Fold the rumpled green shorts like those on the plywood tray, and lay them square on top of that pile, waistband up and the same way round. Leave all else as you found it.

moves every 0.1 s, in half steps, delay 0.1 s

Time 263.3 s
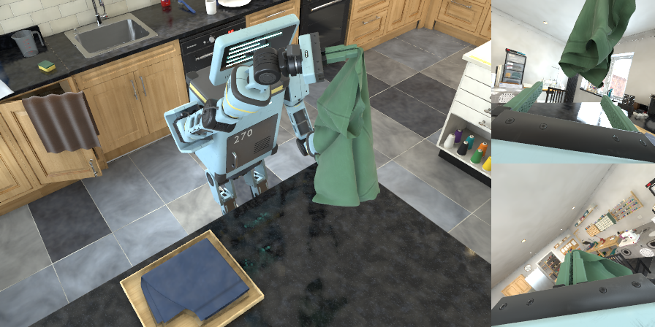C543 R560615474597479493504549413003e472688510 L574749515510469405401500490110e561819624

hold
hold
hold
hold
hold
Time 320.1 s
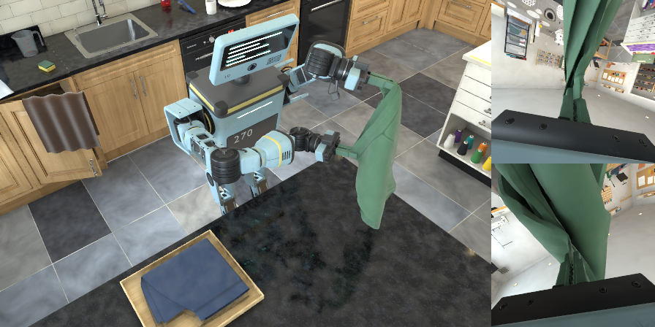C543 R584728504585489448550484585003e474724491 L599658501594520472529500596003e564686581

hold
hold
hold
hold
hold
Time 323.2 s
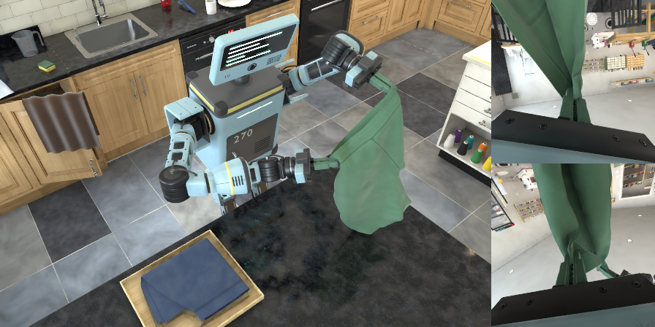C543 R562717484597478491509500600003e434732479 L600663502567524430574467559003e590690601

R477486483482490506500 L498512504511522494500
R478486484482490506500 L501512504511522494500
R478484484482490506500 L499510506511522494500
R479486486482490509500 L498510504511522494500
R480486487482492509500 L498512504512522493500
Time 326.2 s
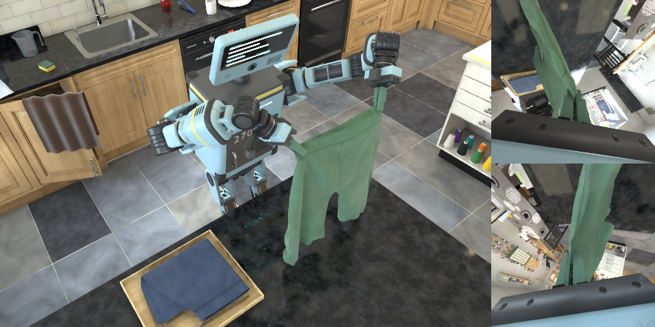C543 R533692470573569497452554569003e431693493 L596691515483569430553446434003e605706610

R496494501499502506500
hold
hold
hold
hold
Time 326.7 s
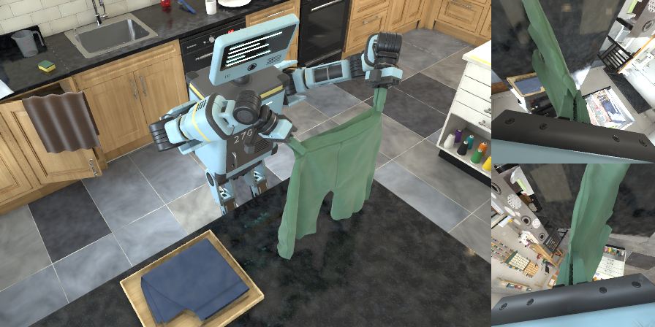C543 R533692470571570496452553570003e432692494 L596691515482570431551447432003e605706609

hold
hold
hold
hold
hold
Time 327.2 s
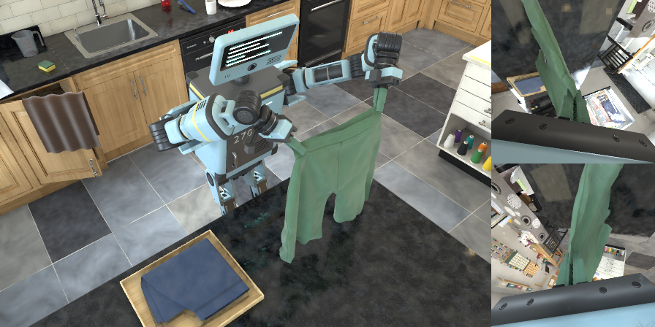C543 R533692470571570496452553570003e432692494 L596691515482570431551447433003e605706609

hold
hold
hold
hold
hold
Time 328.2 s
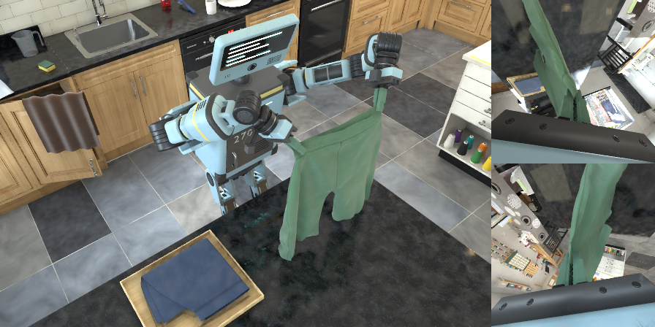C543 R533692470571570496452553570003e432692494 L596691515482570431551447433003e605706609

hold
hold
hold
hold
hold
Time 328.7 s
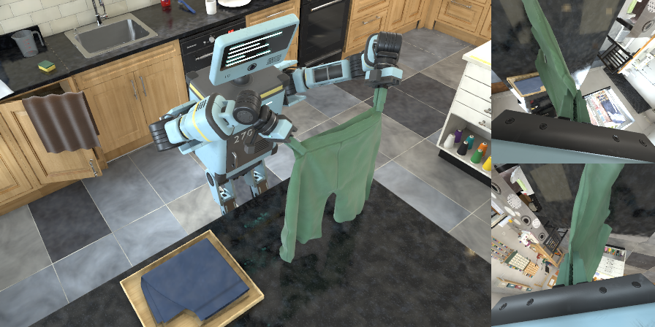C543 R533692470571570496452553570003e432692494 L596691515482570431551447433003e605706609

hold
hold
hold
hold
hold
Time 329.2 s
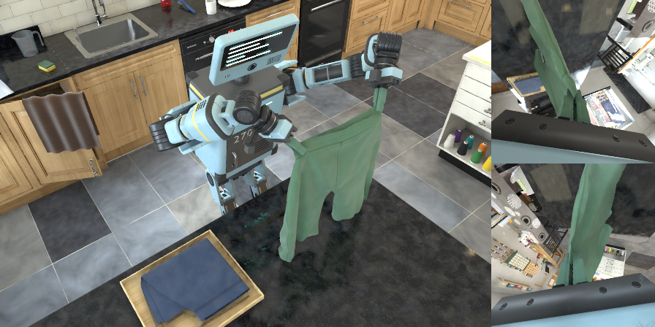C543 R533692470571570496452553570003e432692494 L596691515482570431551447433003e605706609

hold
hold
hold
hold
hold
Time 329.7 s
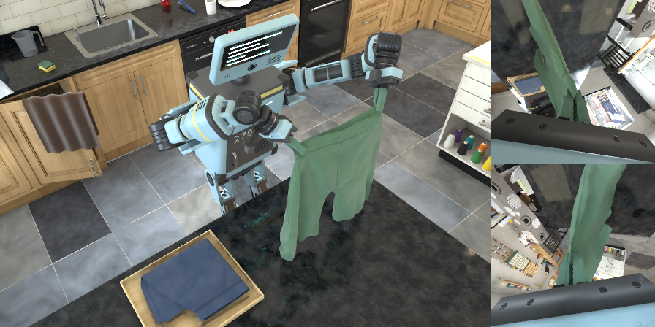C543 R533692470571570496452553570003e432692494 L596691515482570431551447433003e605706609

hold
hold
hold
hold
hold
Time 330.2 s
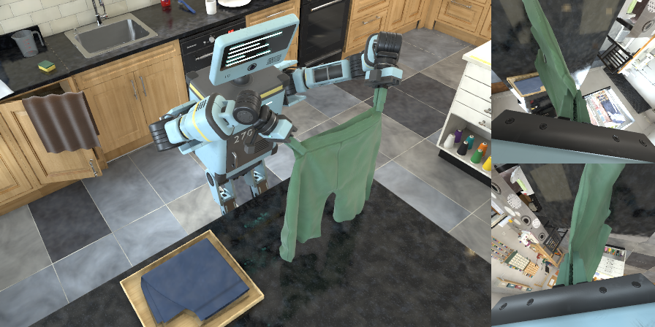C543 R533692470571570496452553570003e432692494 L596691515482570431551447433003e605706609

hold
hold
hold
hold
hold
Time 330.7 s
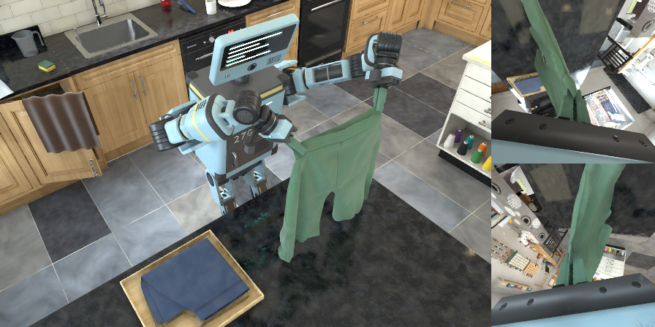C543 R533692470571570496452553570003e432692494 L596691515482570431551447433003e605706609

hold
hold
hold
hold
hold
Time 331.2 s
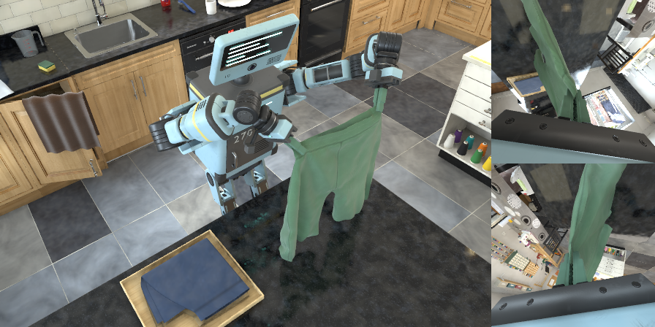C543 R533692470571570496452553570003e432692494 L596691515482570431551447433003e605706609

hold
hold
hold
hold
hold
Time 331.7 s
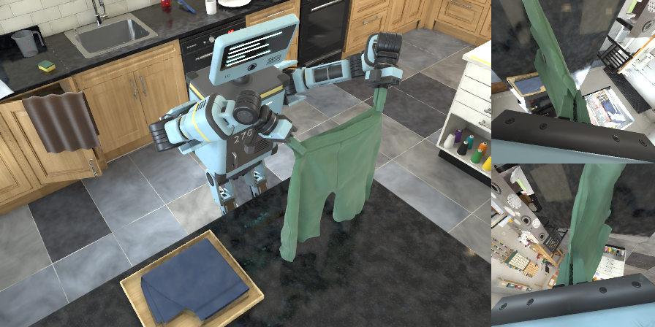C543 R533692470571570496452553570003e432692494 L596691515482570431551447433003e605706609

hold
hold
hold
hold
hold
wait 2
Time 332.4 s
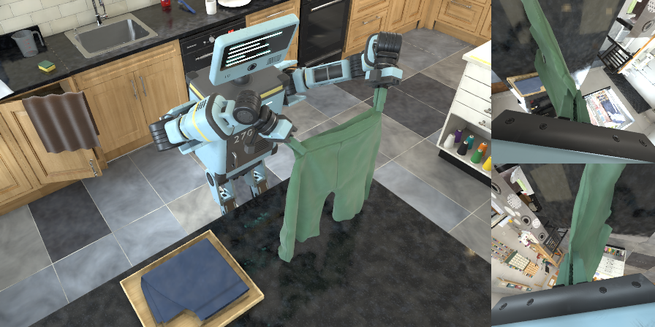C543 R533692470571570496452553570003e432692494 L596691515482570431551447433003e605706609

hold
hold
hold
hold
hold
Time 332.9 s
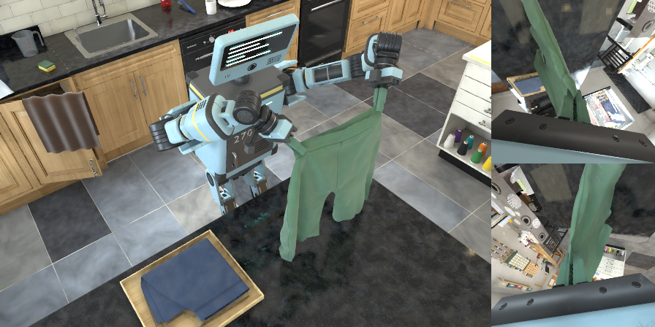C543 R533692470571570496452553570003e432692494 L596691515482570431551447433003e605706609

hold
hold
R515500483496500498500 L517500487498500497500
R534500466492500496500 L537498469494500495500
R552500450490500493500 L553500451490500490500
R562500440485500491500 L566500442487498487500
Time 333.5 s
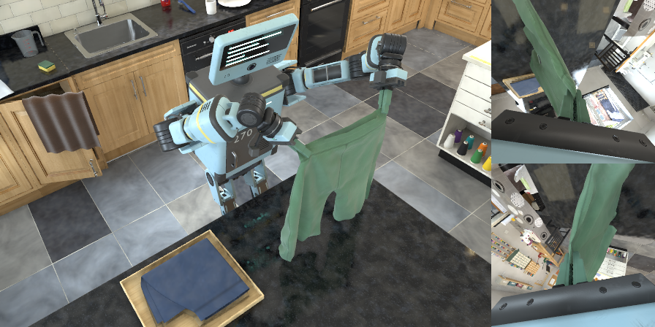C543 R539692463573568493453558567003e439693494 L603691509484568428549442435003e604706605

R564500436483502491500 L569500439486498485500
R561502438481502489500 L567500443485498487500
R554502443481502489500 L562502447483496485500
R551504448481502489500 L557504453483496485500
R544504456480502487500 L549506459485498484500
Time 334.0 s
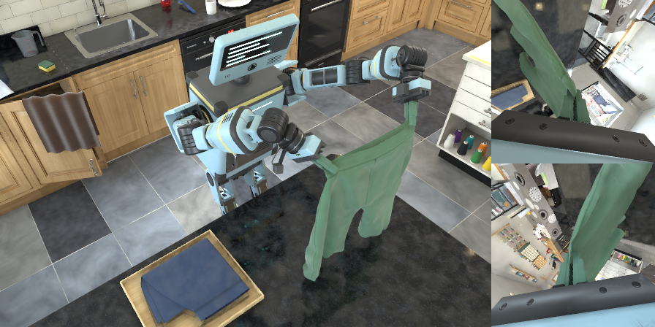C543 R555693448578560482459571557003e456697495 L620692494493559420542429444003e597706595

R538506461480502487500 L544506466485498484500
R528508468481502489500e507508500 L535506473483496485500
R519508475481502489500e492506493 L528508481483496485500
R511510484483502491500 L520512490485498487500
R503516490485502491500 L510516497489498489500
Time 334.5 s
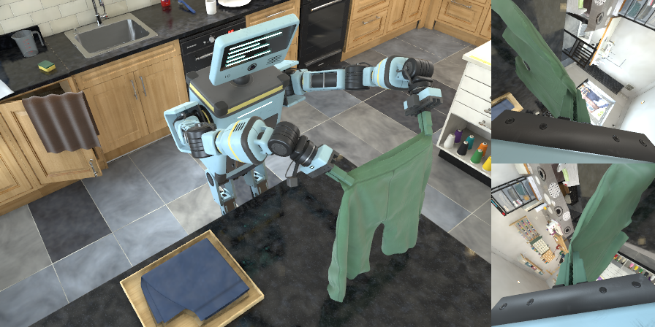C543 R563696440583548472467583545003e458700493 L628695487501548412533417455003e599711594

R496534498495502496500 L502534506496498495500
R488552507501502502500 L494550512501498502500
R484562512505500504500 L491564517505500504500
R482566516506500505500 L489568521506500505500
R480562520506500505500 L487562525506500505500e529530544
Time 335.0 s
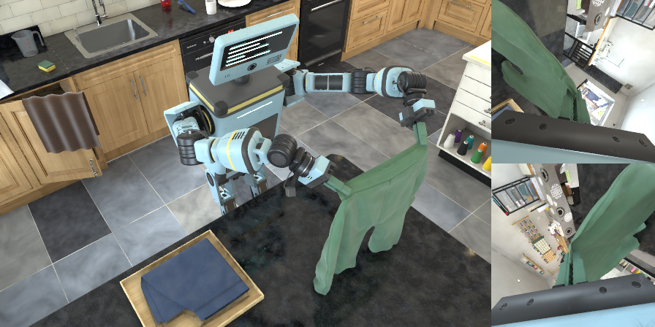C543 R562709442582549471467583545003e449704489 L626709489501549413533417454003e607721602

R479556521507500502500 L485556527506500505500
R476554524507500502500 L482554529506500505500
R475552527508498504500 L480554530504500505500
R473550531508498504500 L480552533504502505500
R472550532505500504500 L478550537506502505500
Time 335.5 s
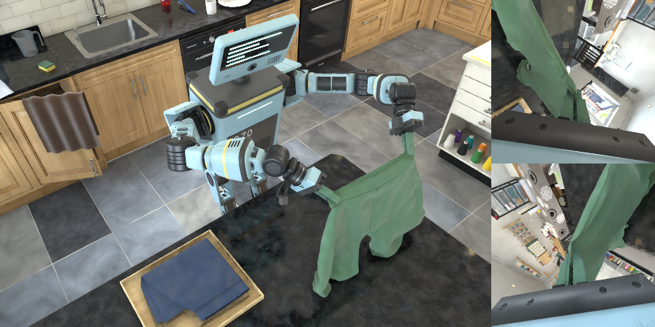C543 R557722448581552475464579550003e442706487 L622722495499552415536420451003e612727610

R470548533505500504500e462498499 L475550540506500505500
R468548534508498504500e464498500 L473550541506500505500
R468546537508498504500e463504498 L473548541506502505500
R467552538508498504500e463506498 L475550542506502505500
R467546538507500502500e463502501 L473544544505500506500
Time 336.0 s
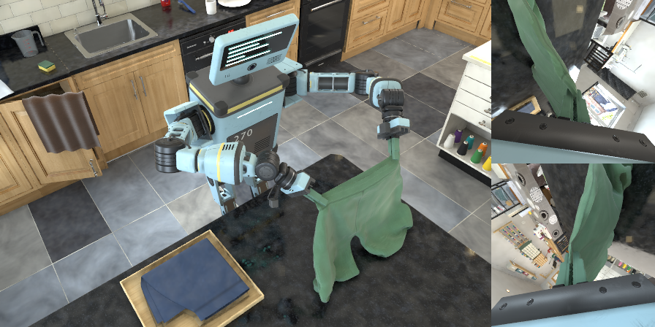C543 R551736458580556479461575553003e433707486 L615735504495556417538425447003e616733621

R465546540505500504500 L471548545506500505500
R465548540506498505500 L471550545506500505500
R466546541508498504500 L470546543506500505500
R465548540508500504500 L470546543506500505500
R465548540508500504500 L471548545506502505500
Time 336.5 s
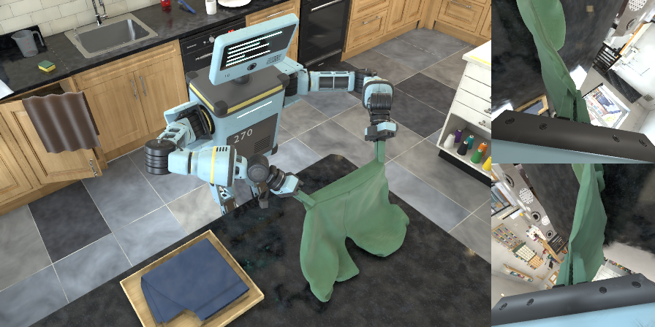C543 R543748468579559483459571557003e425708486 L608747515492559420542429443003e618738632

R468546540508498504500 L471548545506502505500
R469548539508498504500e476506501 L473548544506500505500
R468550537507500502500 L473548541506500505500
R468550537505500504500 L473550541506500505500
R470548536506500505500 L475548540506500505500
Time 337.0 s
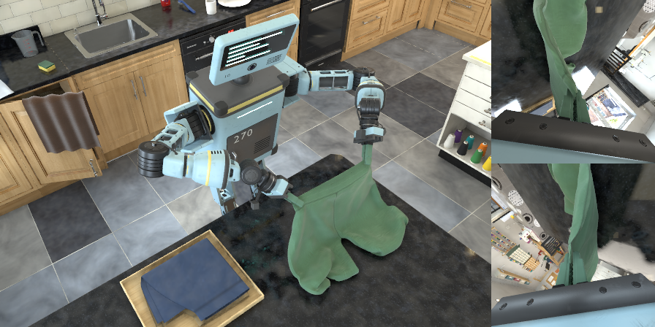C543 R535762479577562488456567560003e418711486 L600761526487562423544434439003e618743644

R470548536508500504500 L475550540506500505500
R470550536508500504500 L475550540506500505500e496504534
R470550536506500505500 L475550540506500505500
R470550536506500505500 L475546540506500505500
R470550536506500505500 L473548541508500504500
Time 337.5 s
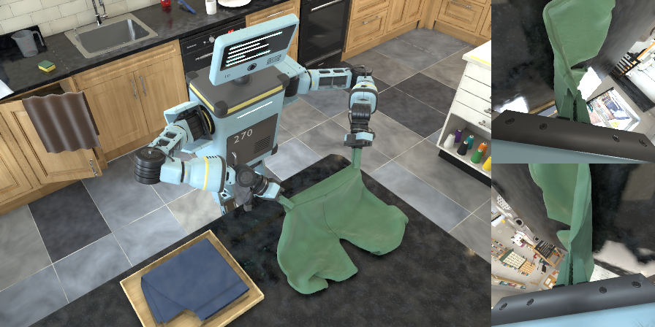C543 R529773488575565491454562563003e415716485 L594773534484565425546438437003e617745650

R470550536506500505500e488522497 L473550541508498504500
R470548536508500504500e489522499 L475548540506498505500
R471544535507500502500 L477546538506500505500
R474540532505500504500 L478542534505500504500
R478534524505500504500 L482534529505500504500
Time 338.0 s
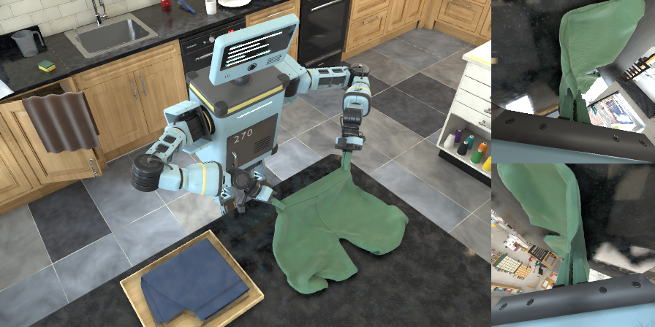C543 R522786497573568495452557566003e412723483 L587785543482568429548443434003e615747657

R483524518 L487524523
R489514511 L493514513504500502500
R492506506501502502500
L501500504
L499500506502498499500
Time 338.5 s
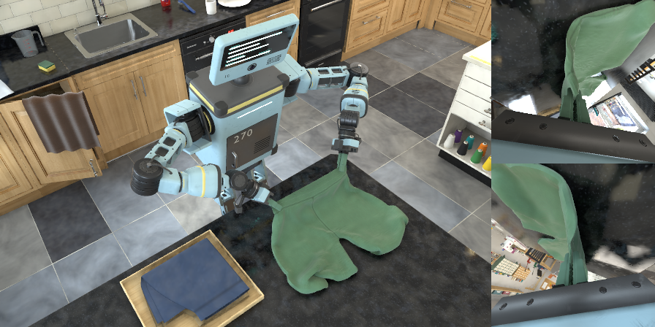C543 R520790500572569496451555567003e410728483 L585790546480568430549445432003e615748660

hold
L501500504
L501500504
R494504505503500500500 L497504510504500502500
R489508511504500502500 L494510515
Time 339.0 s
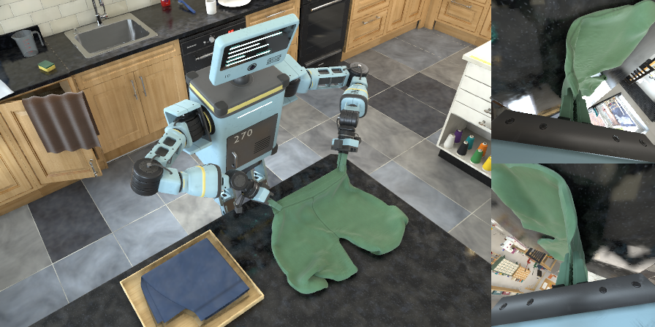C543 R520791500572569496451555567003e410728483 L585790546481569430549445433003e615748660

R483514518505500504500 L487516520505498504500
R481518522506500505500 L484518525508498504500
R478522524506502505500 L482520529508500504500
R476524528508502507500e496506501 L482522529508500504500
R476524528508500507500e496504501 L480524530508498504500
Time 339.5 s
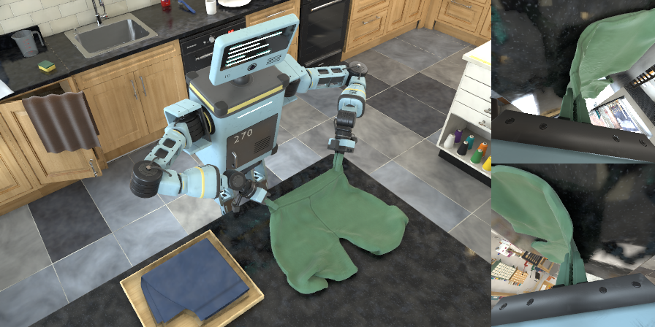C543 R516796506570572500449550570003e409730483 L580795552478571433551450430003e614749663

R476522528506500505500e493508500 L480524533509498505500
R475524530506500505500 L480526533509500505500
R476524528508500507500 L479524531508500504500
R478520527509500505500 L482520529508498504500
R478520524508500504500e485528504 L484520528508498504500
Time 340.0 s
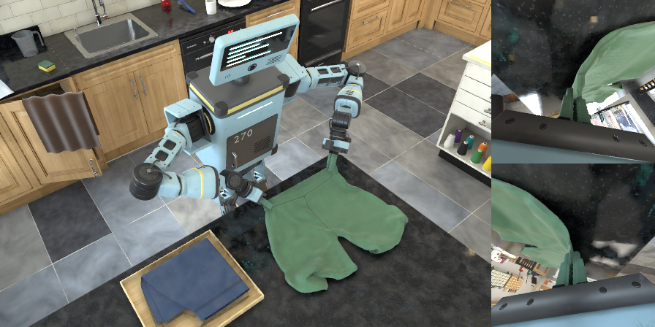C543 R511802513566575504447543573003e408733483 L575801559476574438553456427003e612749666

R482516519505500504500e485528504 L487516523505500504500
R485512517e492514503 L489512519505500504500
R490504510501502502500e497502502
Re498500501
hold
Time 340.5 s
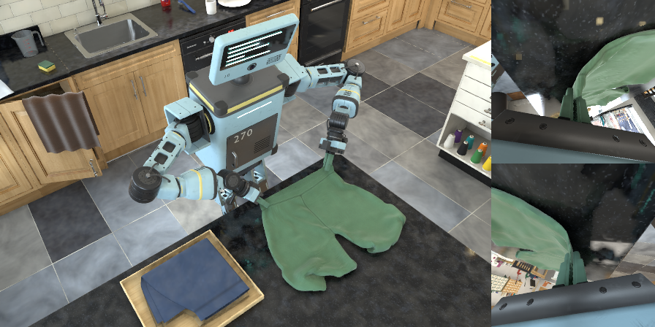C543 R508805516565576505446541574003e407737483 L573804562474576440554459426003e612749668

hold
hold
L499500506
B493500500
B479500500
B465500500
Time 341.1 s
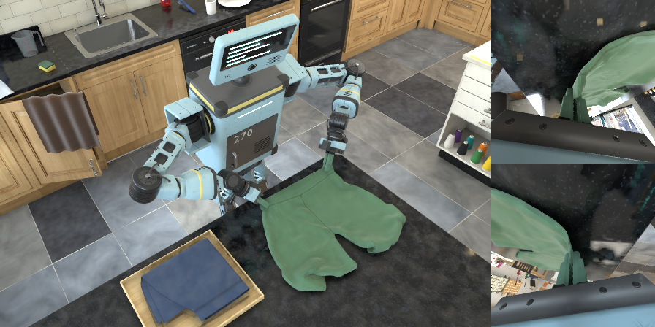C543 R508805517565576506446540574003e405737486 L573805563474576440554460426003e610749671

R490494510500500500500 B459500500
R490496507 B464500500
B479500500
hold
hold
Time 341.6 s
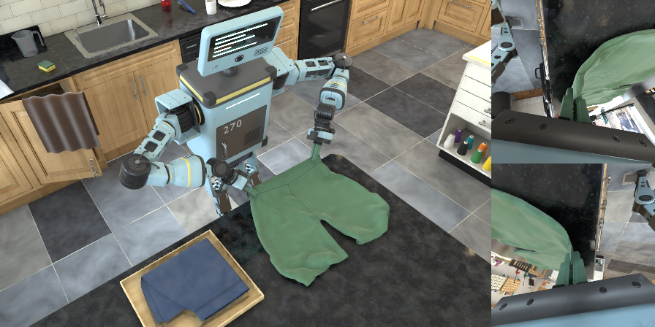C543 R497804532565575505446541574003e396737498 L561804578475575439553459426003e601749683

hold
hold
hold
hold
hold
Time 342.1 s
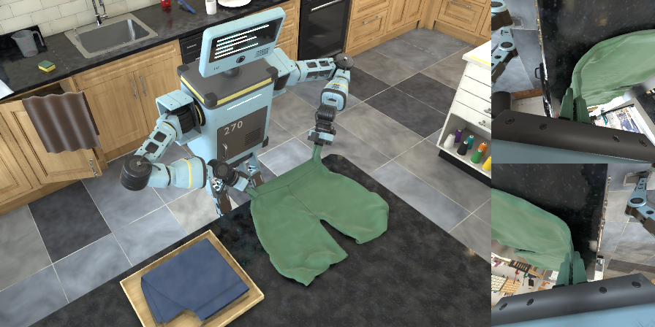C543 R498805530565576506446541574003e396737497 L563804577474575440554459426003e601749682

hold
hold
R498500501500500500500 L498498501500500500500
R500500500 B495500500
B482500500
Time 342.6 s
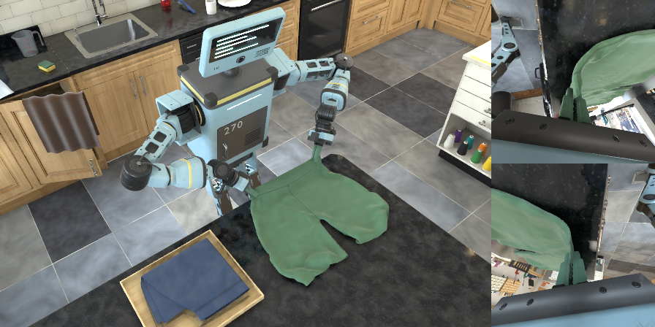C543 R498805530565576506446541574003e397737497 L563804576474575440553459426003e601749682

B469500500
B463500500
B469500500
L500500503 B484500500
hold
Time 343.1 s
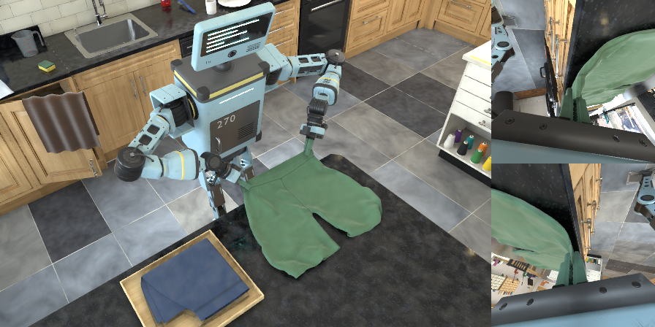C543 R489804542565575505446542573003e388737508 L553804589474575439553458426003e593749693

hold
hold
hold
hold
hold
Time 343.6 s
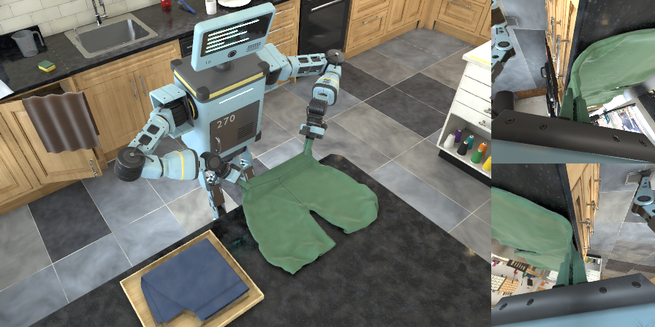C543 R490805542565576506446541573003e388737509 L554804588474575440553459426003e593749694

hold
hold
hold
R502480496499500498500 L503480498499500498500
R505460491 L507460492
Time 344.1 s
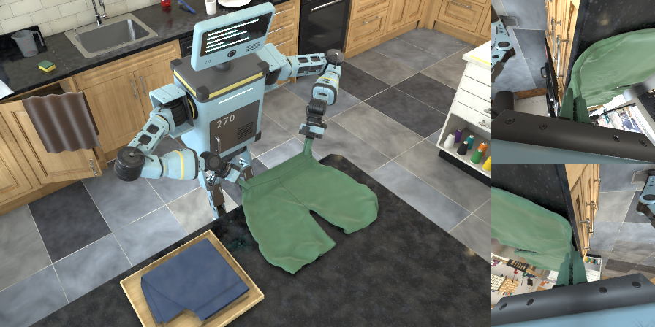C543 R489805542565576506446541573003e388736509 L554804588474575439553459426003e592749694

R509438485496500498500 L510438490498500497500
R511422484495500496500 L512424486496500495500
R509408483495500496500e488444514 L513410485496500495500
R511400481495502496500e487440515 L513404485496498495500
R511398481495502496500e488446517 L515400486495498494500
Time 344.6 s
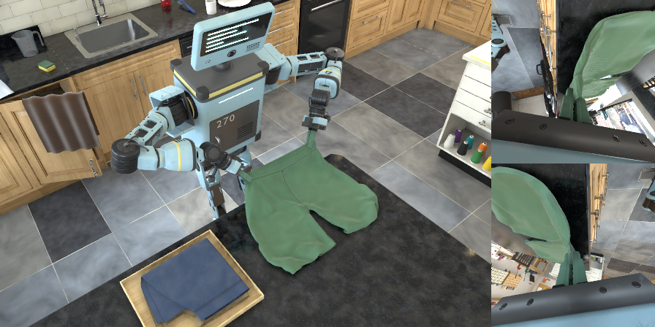C543 R492788538567574503447545572003e386727511 L557787584476574437552455427003e593746693

R508398484495500496500e486454518 L513402487495500494500
R507398487495500496500 L511400489496500495500
R506396488495502496500 L510398493496498495500
R503396490494502495500 L509398495495498494500
R501396494492500496500e490462520 L506400498495498494500e504468482
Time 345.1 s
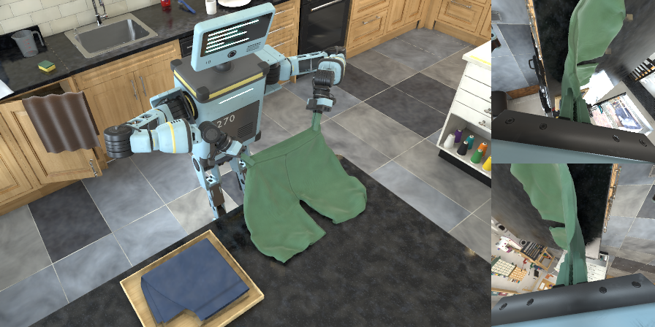C543 R496758533570571498450552570003e383713516 L560757580480571433550448430003e595739687

R499396496492500496500e491458522 L504400499494498492500
R498394497491502495500 L503396500491498492500
R498400497490502493500 L504400502491498492500
R499394498487502493500 L504394502490498490500
R499396498488502494500 L504398502491498489500e499458473
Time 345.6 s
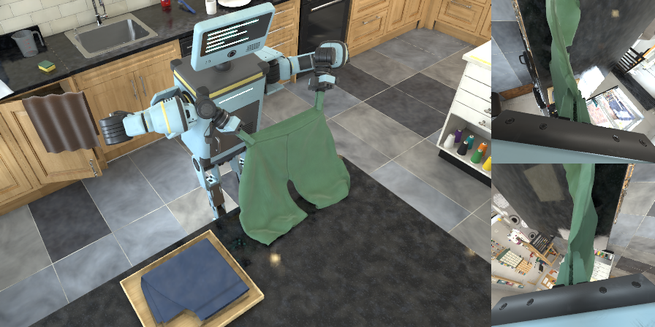C543 R496730532574567491453560565003e382704520 L561730579485567427547440435003e596731680

R498394497490502493500 L504398502493498490500
R498394497490502493500 L504396502490496490500
R498396497488502494500 L503396500490496490500
R498400497488500494500 L504402502493496490500
R498410497491500495500e516482505 L504410502493498490500
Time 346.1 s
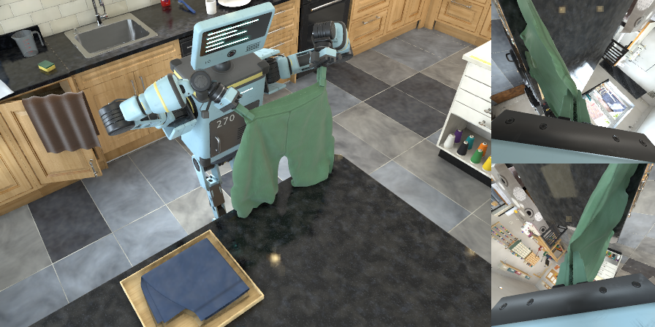C543 R497703532577562484457569559003e385695524 L561702578490561422543431441003e596719670

R496426498494502495500e520492497 L504426502494498492500
R496446498495502496500e516494498 L502446503495498494500
R496470498496502498500 L502470503
R497488500
hold
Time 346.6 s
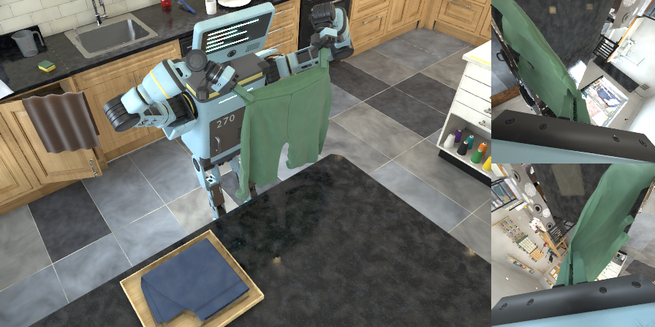C543 R497688532579558481460573555003e389693524 L561688578493558419540427444003e594714666

hold
hold
hold
hold
hold
